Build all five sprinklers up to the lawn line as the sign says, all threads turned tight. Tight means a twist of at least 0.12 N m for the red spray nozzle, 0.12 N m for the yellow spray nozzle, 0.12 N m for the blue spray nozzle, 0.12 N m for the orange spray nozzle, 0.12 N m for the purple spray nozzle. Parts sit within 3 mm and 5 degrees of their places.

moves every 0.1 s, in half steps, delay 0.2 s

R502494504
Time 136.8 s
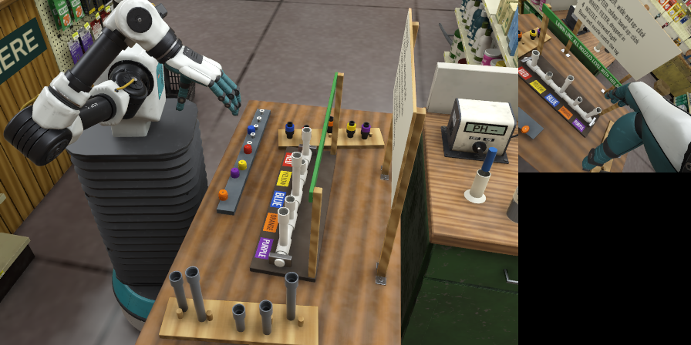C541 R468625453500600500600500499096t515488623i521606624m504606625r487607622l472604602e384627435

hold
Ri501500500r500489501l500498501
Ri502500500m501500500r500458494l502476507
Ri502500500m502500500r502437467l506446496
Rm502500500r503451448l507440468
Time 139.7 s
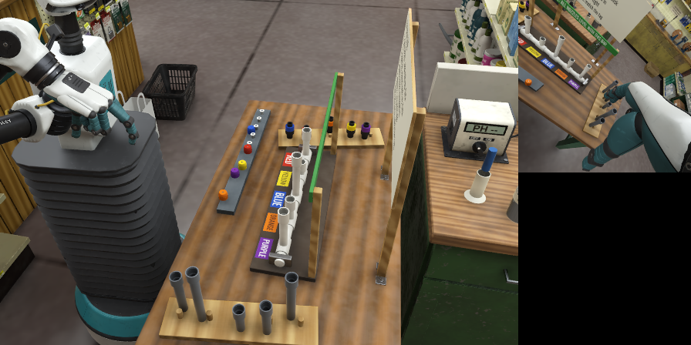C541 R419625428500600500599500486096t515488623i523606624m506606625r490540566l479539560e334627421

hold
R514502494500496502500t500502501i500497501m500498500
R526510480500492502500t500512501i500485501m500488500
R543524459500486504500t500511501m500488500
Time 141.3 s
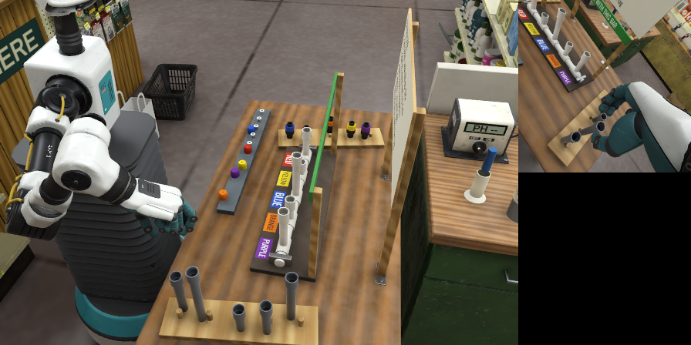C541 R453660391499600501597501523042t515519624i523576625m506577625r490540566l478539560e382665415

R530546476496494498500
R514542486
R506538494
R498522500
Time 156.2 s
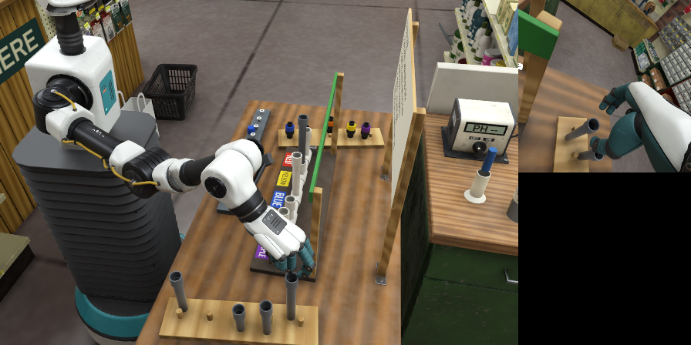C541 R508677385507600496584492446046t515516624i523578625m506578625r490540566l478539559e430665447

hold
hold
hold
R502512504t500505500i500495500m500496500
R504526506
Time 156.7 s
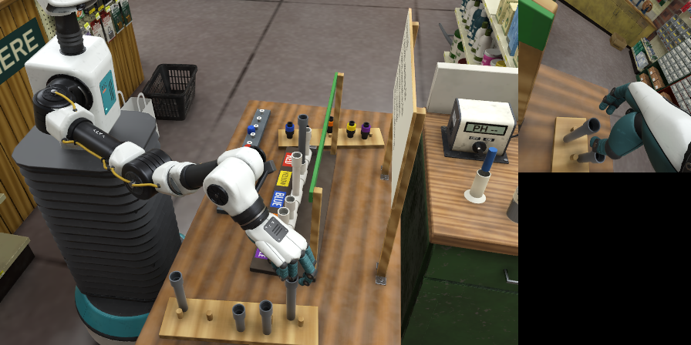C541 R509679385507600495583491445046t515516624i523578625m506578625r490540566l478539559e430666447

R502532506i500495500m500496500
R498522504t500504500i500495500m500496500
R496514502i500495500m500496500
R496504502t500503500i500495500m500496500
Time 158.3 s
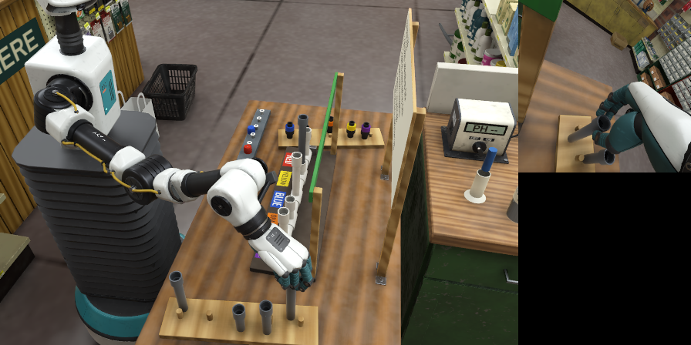C541 R509685385507600496583492445020t515527624i524562626m506563625r490540564l479539558e429670448

R496436514500502500500t500509498r500500497
R492424530500506500500r500500497l500500498
R489412548498508500500t501510497r500500497l500500498
R487406566498510500500r500500497l500500498
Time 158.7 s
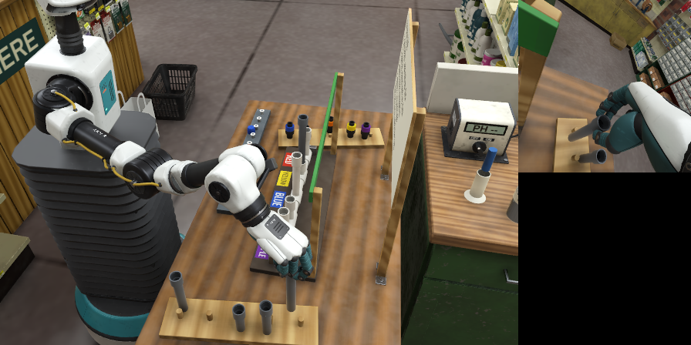C541 R509674388507600496582491444019t515527624i524562625m506562625r490540561l479540555e431664449

R487406578500512500500t501511497i499494498m500495498l500501498
R491414588500512500500t501512497i499493498m500494498r500501498l500501498
R495424594500510500500t502514497i498492498
R499434602500508502500r500501499l500501499
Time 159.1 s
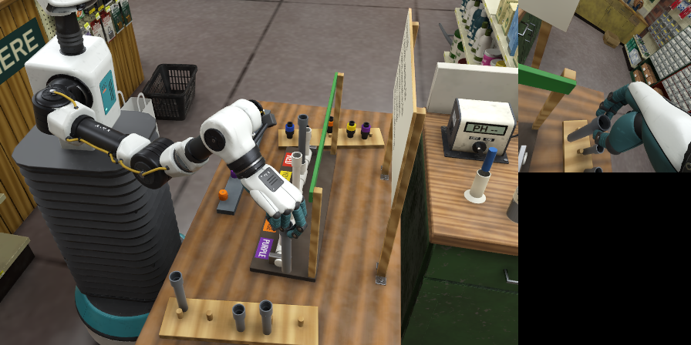C541 R507655404507600494577490437019t515527624i524561625m506562625r490541558l478541552e436662456

R501442608500506502500r499501499l500501499
R505456612500506500500
R509472614500506500500
R515494616t501514496r500502499
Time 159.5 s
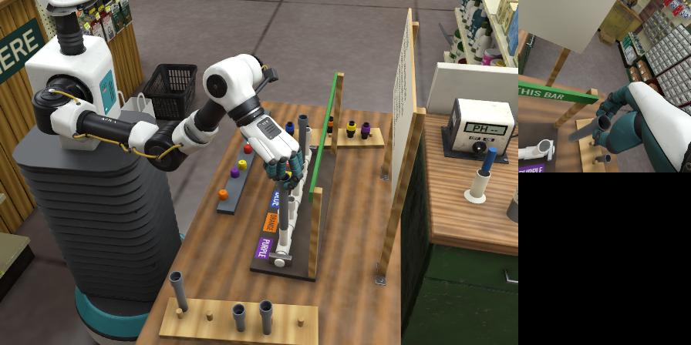C541 R507645423507600493574490434019t515527624i524562626m506562625r490541557l478542551e442659468

R519516614502502502500
R521540602502502502500
R519556586
R513562562
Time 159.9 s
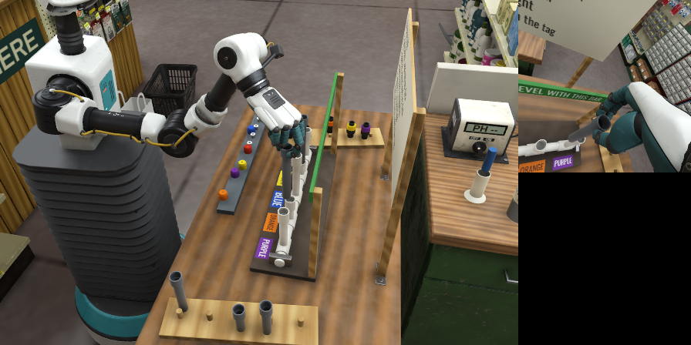C541 R511648445506600494573491432019t515528624i524562626m506562625r490543556l478542551e445664484

R506554536
R500534514
R498514504
hold
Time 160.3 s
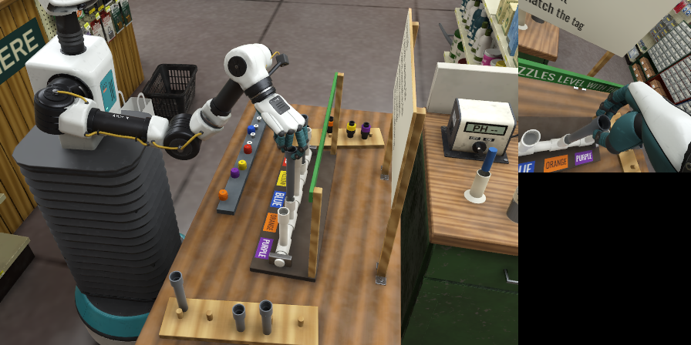C541 R513660454506600494573491432019t515528624i524562626m507562625r490543556l478542551e443673490

hold
R498496504
R500498504
R500502504
R500506504
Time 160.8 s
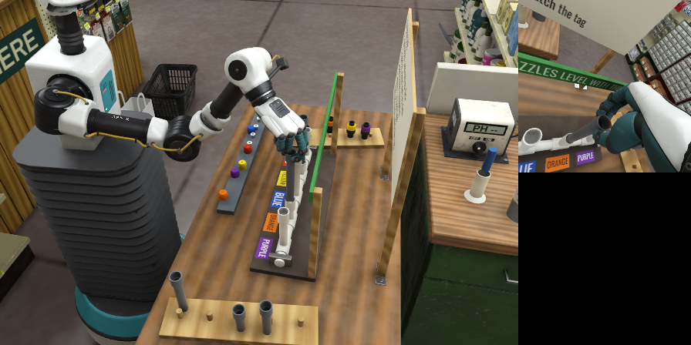C541 R513660454506600494573492432019t515528624i524562626m507562625r490543556l478542551e443673491

R498508502
R498506502
R496506502
R496508504
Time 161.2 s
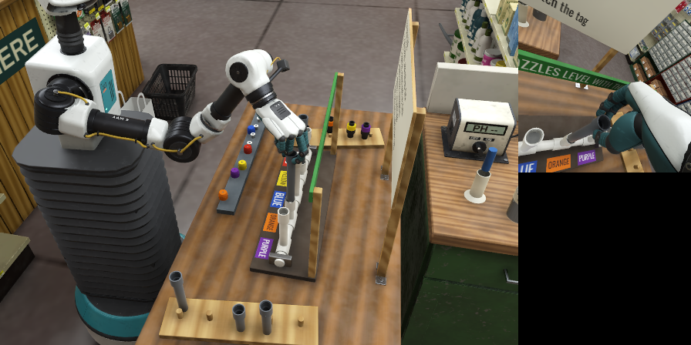C541 R513662454506600494573492432019t515528624i524562626m507562625r490543556l478542551e443675491

R498510504
R498510502
R498508502
R498508502
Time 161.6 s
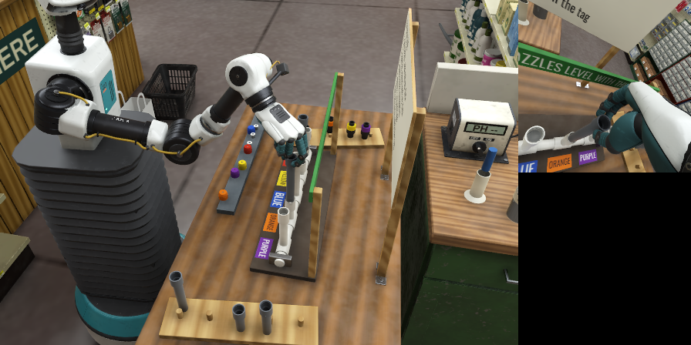C541 R513665454506600494573492432019t515528624i524562626m507562625r490543556l478542551e442677491

R498508502
R498510502
R500496502
R500494502
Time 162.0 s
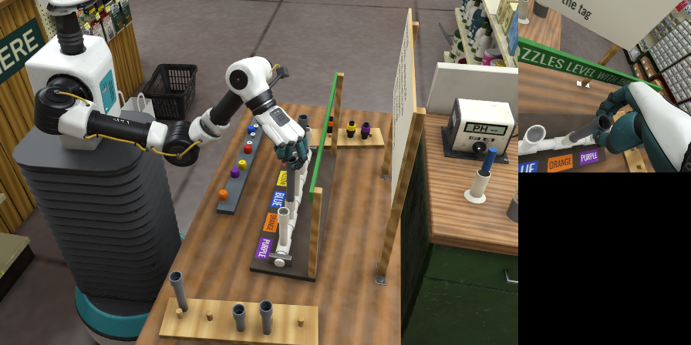C541 R513666454507600494573491432019t515528624i524562626m506562625r490543556l478542551e442678491

hold
hold
hold
hold
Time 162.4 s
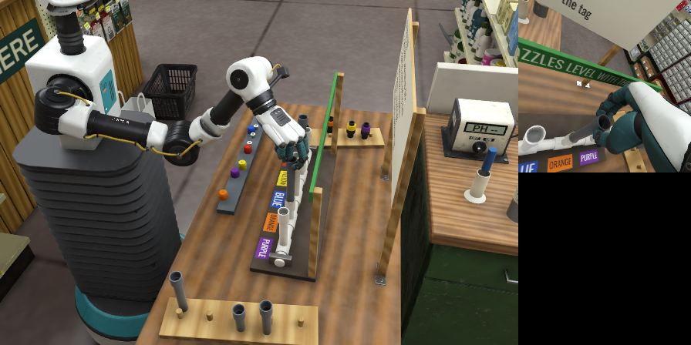C541 R513666454506600494573492432019t515528624i524562626m507562625r490543556l478542551e442678491

R498500504t502523493i498487495m499489495r500500501
R498504504t504535485i497481492m499483491
R498512504t504536484i497480492m499482491
R498522502t505538484i497480492r500500499
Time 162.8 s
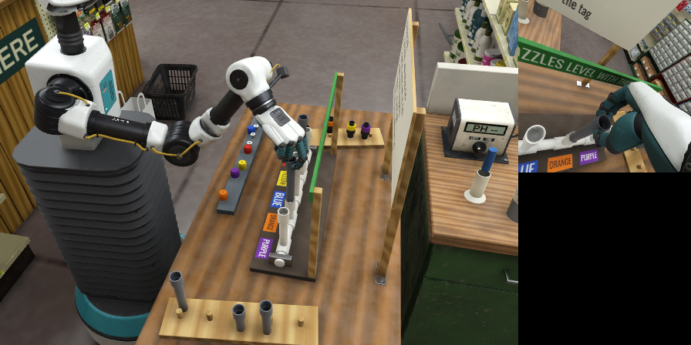C541 R513666454506600494573491432018t515528624i524561625m506561624r490543557l478542551e442678491

R500532502t505537484
R500542502
R502542502
hold
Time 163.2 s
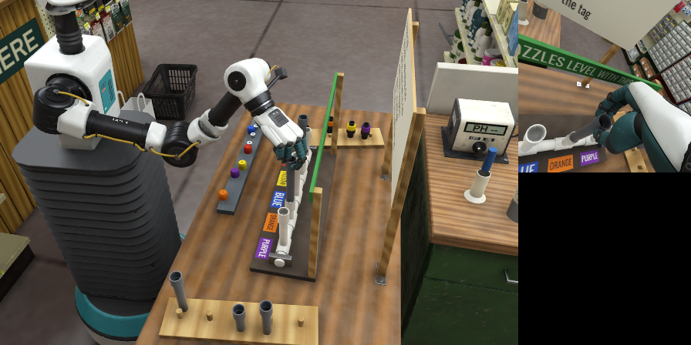C541 R512667454508599493572489432016t515529624i526561625m507562624r490543556l478542551e441680491

hold
R502516502
R502498502
R502496502
hold
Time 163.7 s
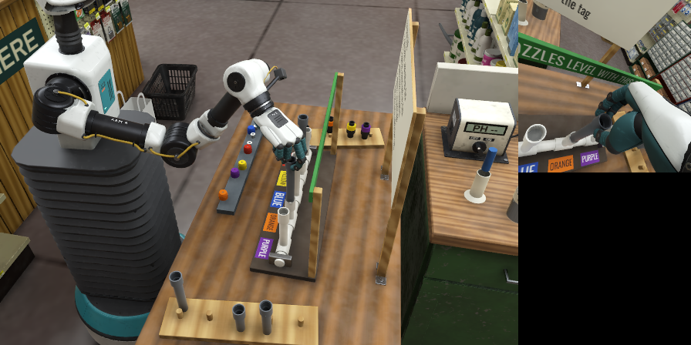C541 R512666454507600494572490432017t515529624i526561625m507562624r490543556l478542551e442679491

Rt505538483i495482493
hold
hold
R498496502t502520493i498490496m499491496
R498494502t501500500i501499500m500499500
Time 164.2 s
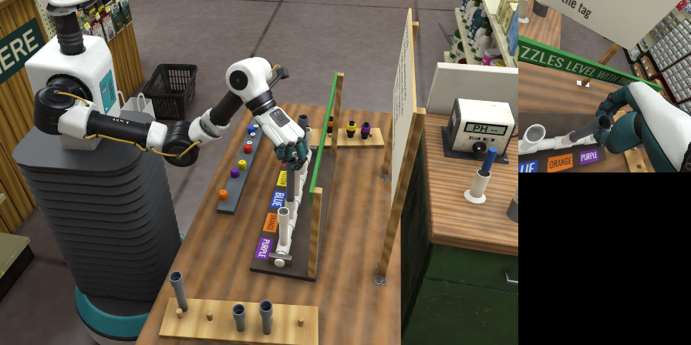C541 R513666454506600494573492432017t514529624i524561626m506562625r490543556l478542551e442678491

R498492502t500498500i501502500m500502500
R496490502t500496500i501504500m501504500
R496478502t500492500i500512500m500510500r500499502l500499501
R494466498498498498500t501488500i499515500m500515500r500497503l501497503
R484464486496492496500t501492500i499511499m500510500r500498506l500499504
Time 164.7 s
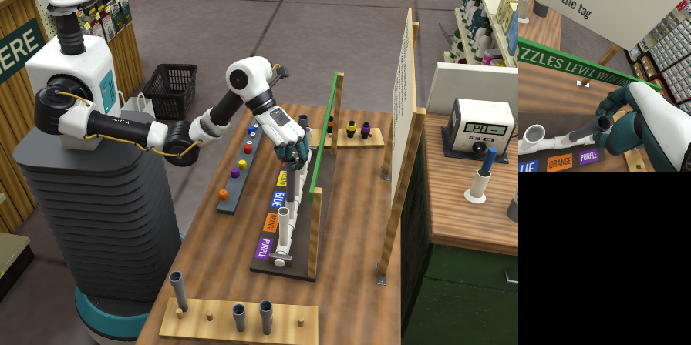C541 R513665454506600494573492432028t514523624i525567626m507567625r490543556l478542551e442677491

R472470472496482494500r500499504l500499503
R457482457494472492500i500501500l500501504
R447492445494466490500t500501500r500500502l501499504
R441500439494464490500t500501500r500500502l501499504
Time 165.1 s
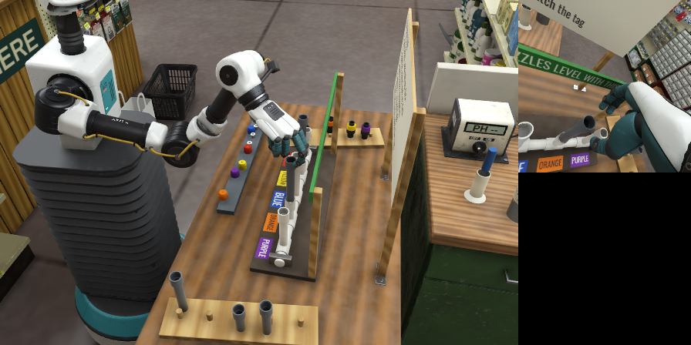C541 R508659448511599492579487441047t515515624i524578625m507577625r490540562l478540556e441678485

R443502439494464490500r500500502
R449506445496466492500r500500502
R455508449498466496500r500500502
R459508451500466500500
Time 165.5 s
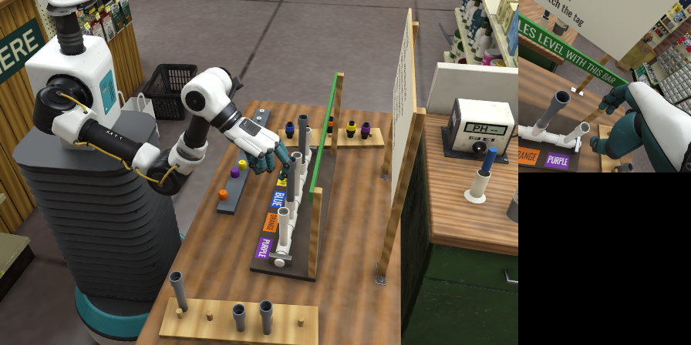C541 R498660435519598492590479463046t515516624i524578626m507577625r490540564l479539559e432686465

R463508450502468504500
R465510448502466508500
R467514446502464512500
R467516446502464516500
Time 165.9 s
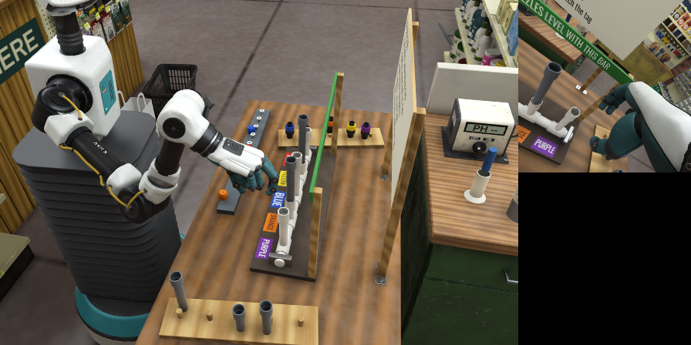C541 R490663423517598497598483488046t515516624i524578626m507577625r490540566l479539560e418686443

R467516448502464516500
R461516452500464514500
R453520455500462512500
R443522457498460510500
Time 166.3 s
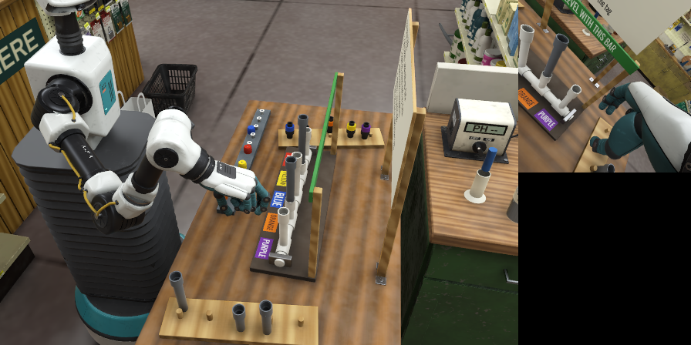C541 R484667413508600500599492510046t515516624i524578626m507577625r490540566l479539560e409680432

R437524459498460508500
R433524461498460506500
R430524463500460504500
R428526465500460502500
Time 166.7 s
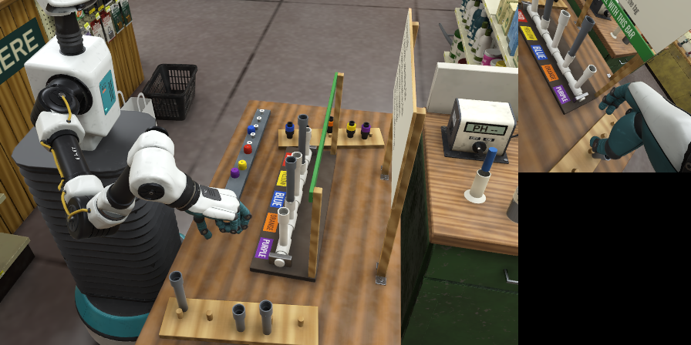C541 R470673403501600500591499541046t515516624i524578626m507577625r490540566l479539560e397676423

R426528465500460500500
R428532467500462500500
R432534471500464500500
R448534479500472502500
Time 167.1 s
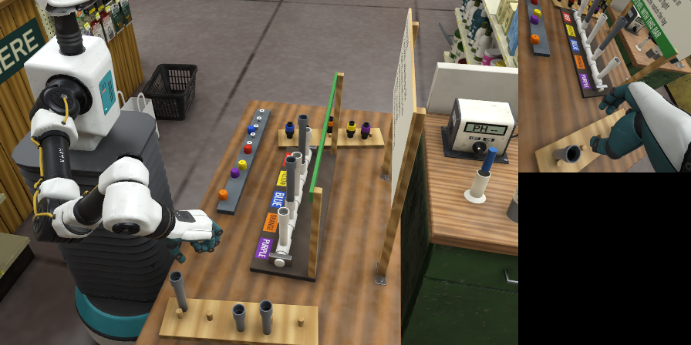C541 R457679396501600500579499561046t515516624i524578626m507577625r490540566l479539560e383671417

R464530486500480502500
R482518496
hold
hold
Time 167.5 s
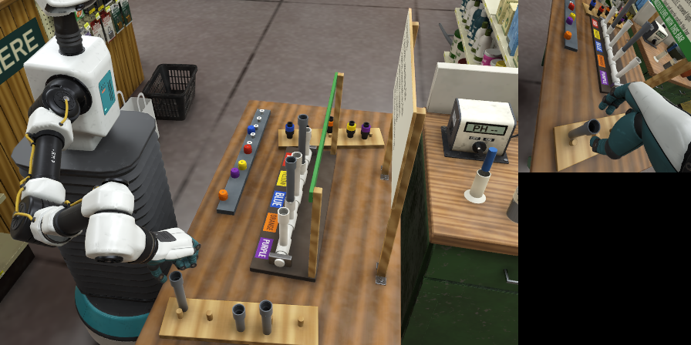C541 R449686392500600500569500573046t515516624i524578626m507577625r490540566l479539560e377669415

R498496502
hold
hold
hold
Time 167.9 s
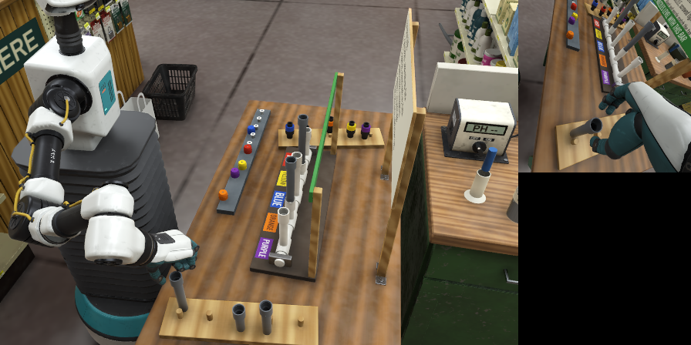C541 R449686392500600500569500573046t515516624i524578626m507577625r490540566l479539560e377669415

R498510504t500505500i500495500m500495500
R498522506
R498526506i500494500m500495500
R498520504t500503500i500494500m500495500
R498512502t500503500i500494500m500495500
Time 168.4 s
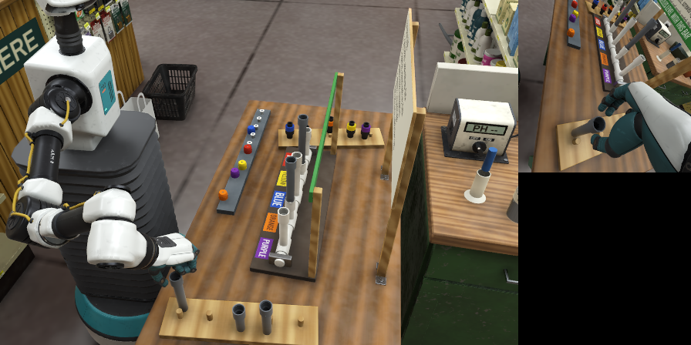C541 R449690392499600500569500573035t515521624i524572626m507572625r490540566l479539560e375670415

R498506502t500503500i500494500m500495500
Rt500504500i500494500m500495500
R498498504t500504500i500494500m500495500
Rt500504500i499494500m500495500
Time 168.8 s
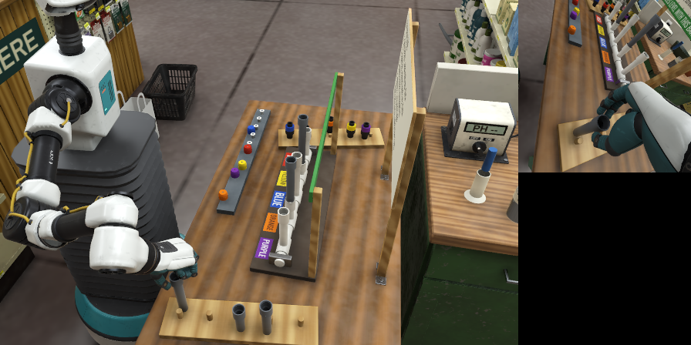C541 R450692392500600500569500572024t515525624i524564626m507565625r490540566l479539560e374670415

Rt500499500i499499500m500495500
Rm500495500
Rt500505499i500496499m500499499
Rt501512497i499493498m500499498r500500498l500501498
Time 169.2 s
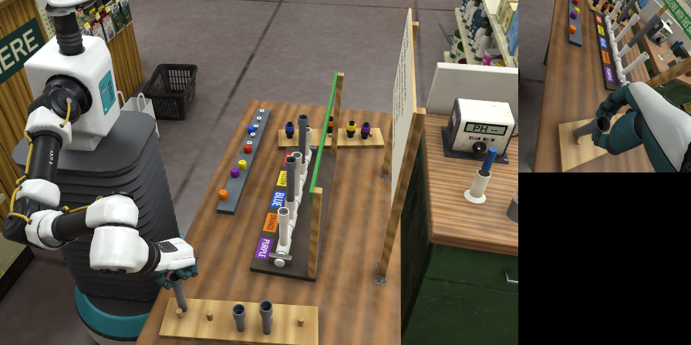C541 R449692392500600500569500572023t515524624i523562626m507561626r490540566l479539560e374670415

Rt500511498i499494499r500500497l501500497
Rt501511498i499494498m499497499r500500497l501500497
R498486504i499493498m499496499r500500497l501500497
R496470504t501511498r500500497
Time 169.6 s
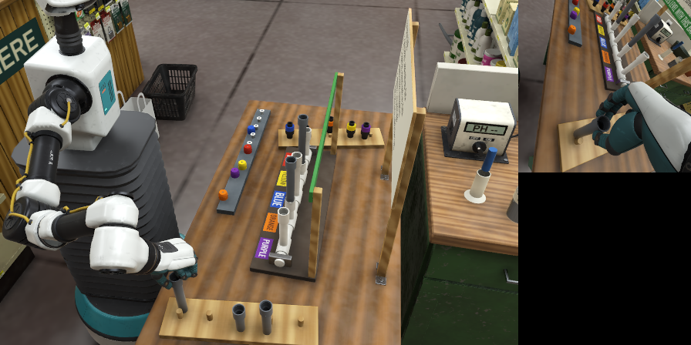C541 R450692392500600500569500572020t515526624i524561626m506562625r490540563l479539557e374670415

R500456504r500500497l500500498
R504448508r500500497l500500498
R518448524500502498500i499492497m500496498l500500498
R537452544502504496500t501512497r500501498l500501498
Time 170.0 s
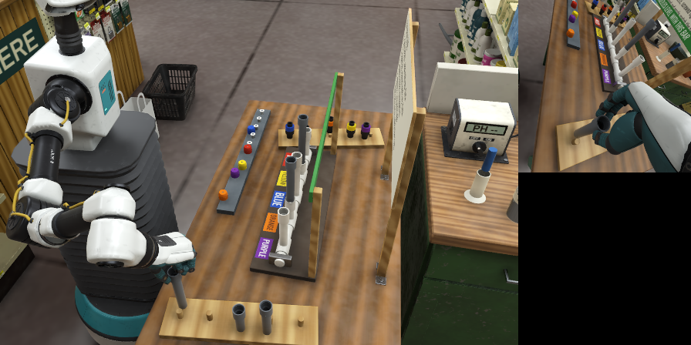C541 R450685393500600500569500572019t515526624i524561626m506562625r490540559l479539554e378670415

R557460561504506496500
R571464571504508496500r499501499l500501499
R575468581506508494500t502513497r499501499l500501499
R571472585506508492500m500495499
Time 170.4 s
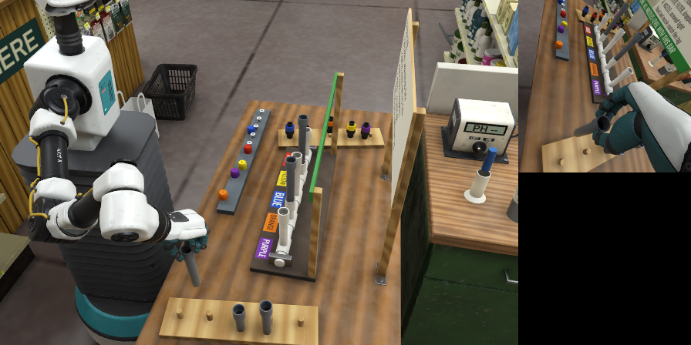C541 R461677403502600502572497570019t515526624i524560625m506561625r490541557l479540552e389673419

R565478589506506492500r500501499l500501499
R557480595508504492500t502514496m500495498r500501499
R551482599508504490500i498492497r500502499
R547484603508504488500
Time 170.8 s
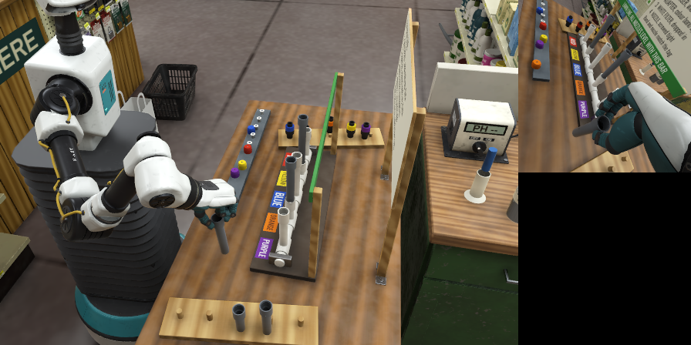C541 R474673421507600507574490566019t515527624i524561625m506561625r490542556l478542551e400678425

R541486603510502488500
R537488608512502488500
R533488608510500488500
R531490610510500488500
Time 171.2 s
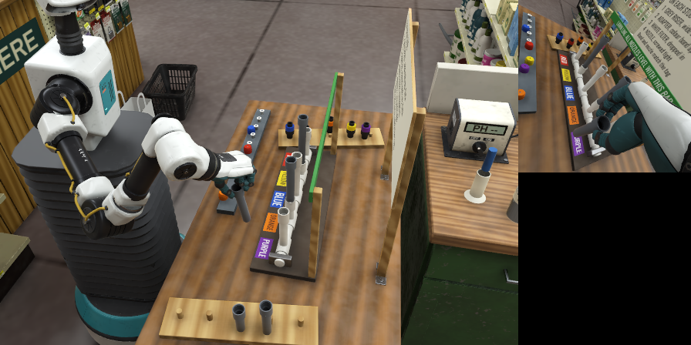C541 R485670445516598514575478563019t515527624i524561625m506561625r490543556l478542551e407685433

R531488610510500488500
R531488612510500488500
R533486610508502490500
R535484608506502492500
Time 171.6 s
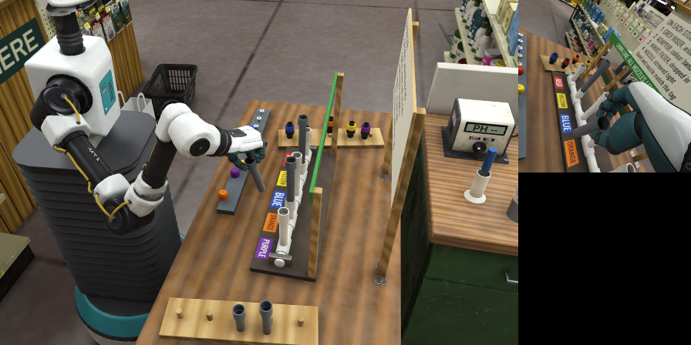C541 R491669465523595520573469562019t515527624i524561625m506561625r490543556l478542551e416693446

R539478606504504496500
R545474603500506498500
R549470599496508502500
R555466599494508506500
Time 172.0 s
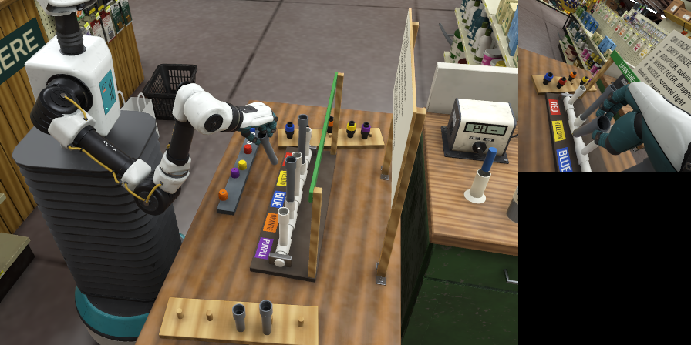C541 R499665486527594522573465558019t515527624i524561625m506561625r490543556l478542551e430695471

R561460589490510512500
R565456581488514516500
R565454573486514520500
R563460563484514520500
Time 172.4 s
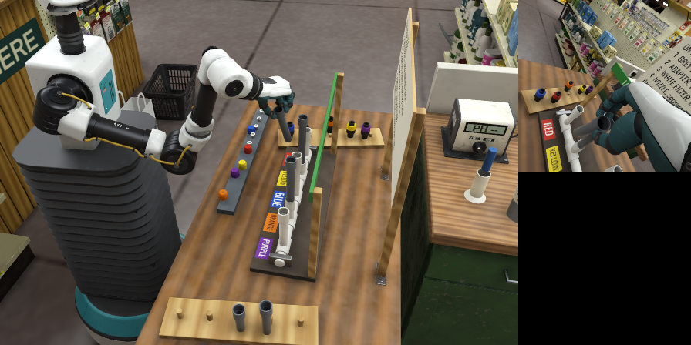C541 R511658504521597515580474555019t515527624i524561625m506561625r490543556l478542551e441682498

R557470553484514518500
R553482547488514518500
R547498539490512516500
R536514530492508512500
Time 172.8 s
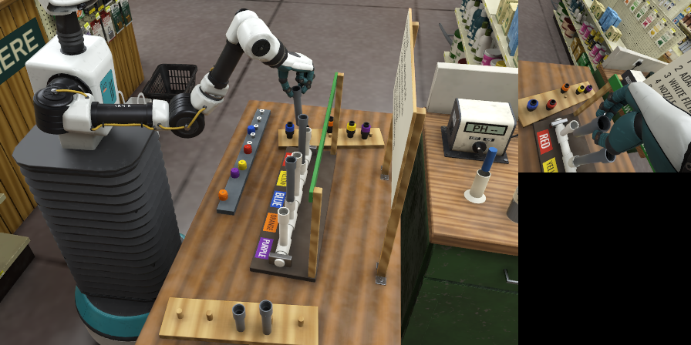C541 R522653516507600504587492549019t515527624i524561625m506561625r490543556l478542551e444662509

R526528522494506508500
R514536512
R506530506
R500516502
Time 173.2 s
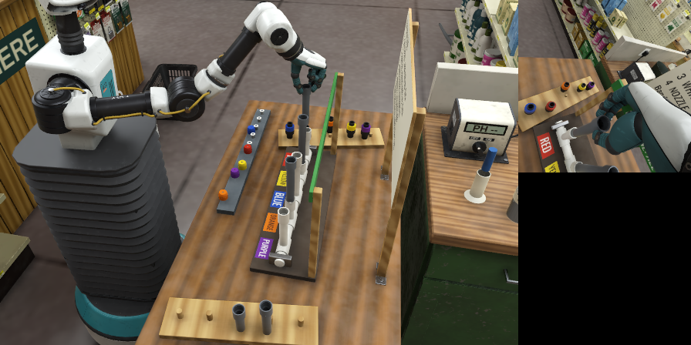C541 R528658520500600500589500545019t515527624i524561625m506561625r490543556l478542551e444656512

R498502500500502500500
R498496502
hold
hold
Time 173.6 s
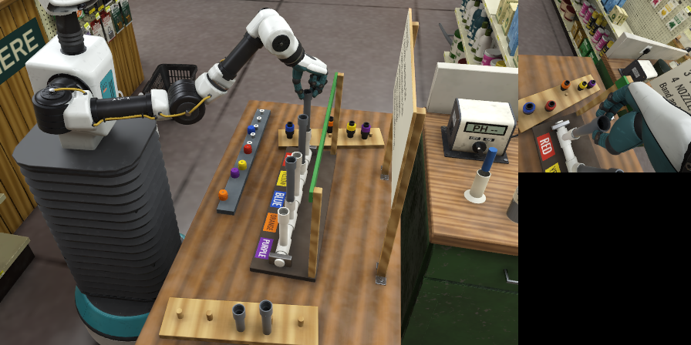C541 R528660520500600500590500545019t515527624i524561625m506561625r490543556l478542551e444658512

hold
R500500500
R500502500
R500506500
R498508502
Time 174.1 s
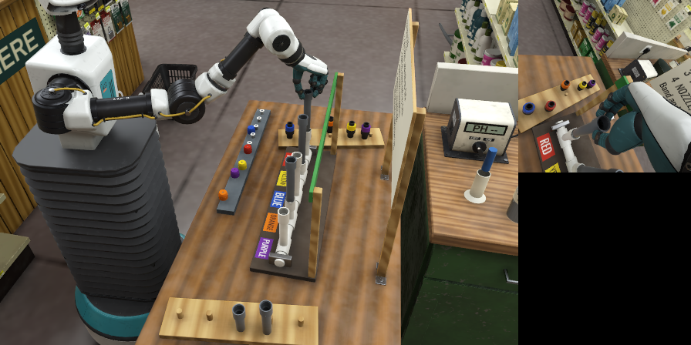C541 R529661520500600500590500545019t515527624i524561625m506561625r490543556l478542551e444658512

R498508502
R498508504
R498510504
R498510504
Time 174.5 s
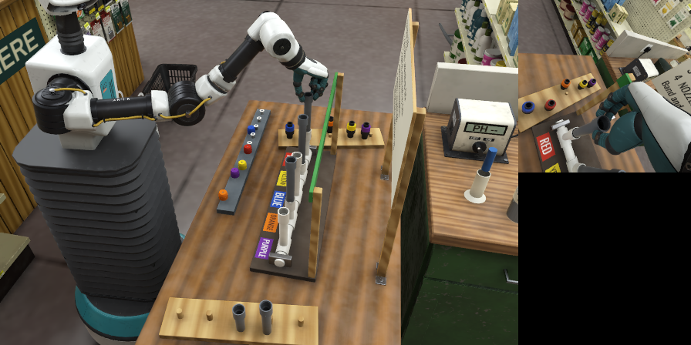C541 R529663520500600500590500545019t515527624i524561625m506561625r490543556l478542551e444660512

R498508502
R496508502t500514496i498490497
R496510502
R498510502
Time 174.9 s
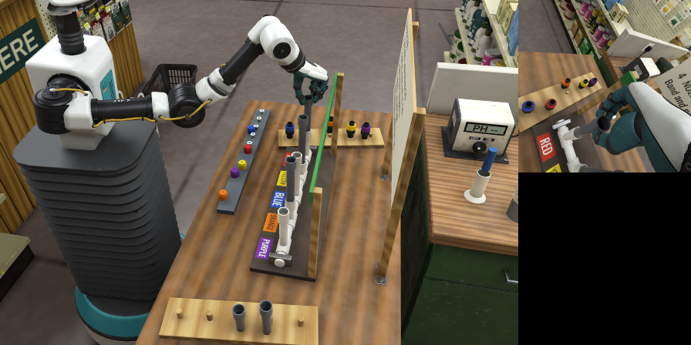C541 R529665520500600500590500544019t515527624i524561625m506561625r490543556l478542551e444662512

R498496502
R498496502
hold
hold
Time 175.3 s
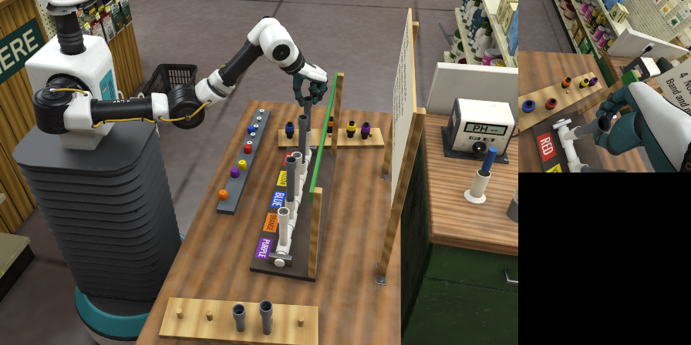C541 R529666520500600500590500545019t514526624i524560625m506561625r490543556l478542551e444662512

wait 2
R498500502t502515496
R498504502t504524492i498486495m500491496r500499501l500500501
R498514502t505536485i497480492m499485493
R498524504t505538484i496479491m499484492
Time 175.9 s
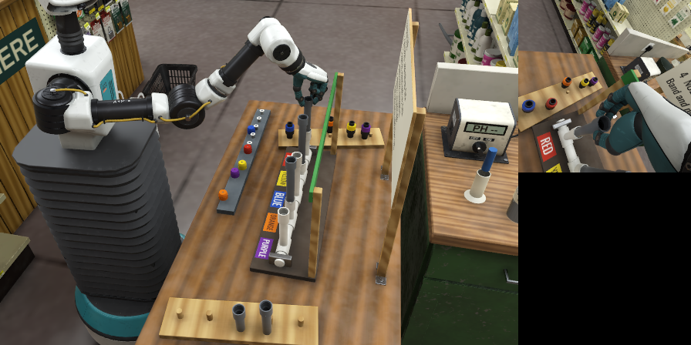C541 R529666520500600500590500545018t514527624i524560625m506561625r490543556l478542551e444663512

R498534504i495479491r500501499l501500499
R498542502t506537484
R500542500t506537484i498480492m499483492
hold
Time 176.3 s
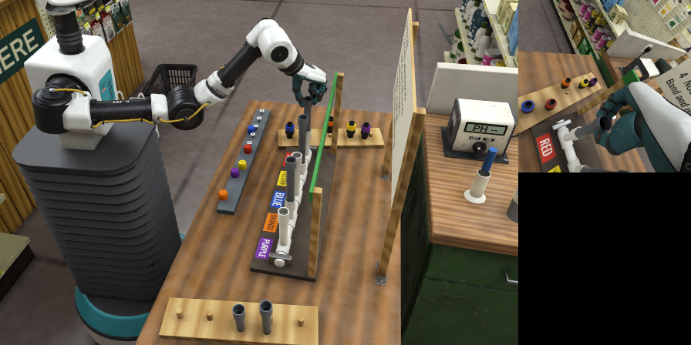C541 R528667520503600500590498544017t513528624i522560625m506561624r490543556l478542551e443664513

R502540500
hold
hold
R502518502
R502498502
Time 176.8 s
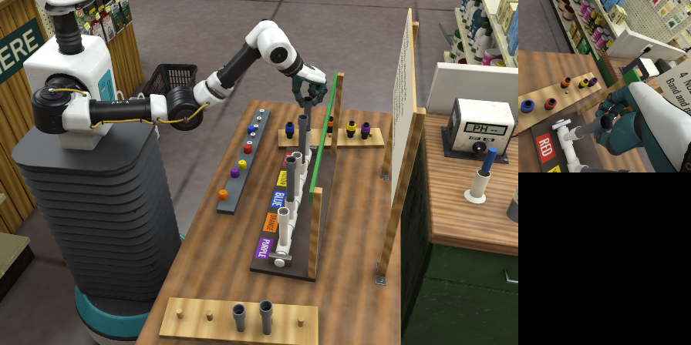C541 R528667520503600500590498544016t513529623i525560625m503560624r490543556l478542551e443665513

R502496502
hold
hold
hold
